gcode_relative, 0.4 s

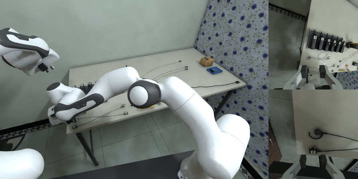R 446 288 47, -7 -2 -100, 26 -97 0, 30. L 687 387 291, 31 -21 -93, 34 -89 32, 26. Camera -83 -15 760, 72 -13 -68, -18 -98 0

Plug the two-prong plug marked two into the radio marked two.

T1 G91 G1 X-0.2 Y0.2 Z-14.8
T2 G91 G1 X0.0 Y0.1 Z0.0
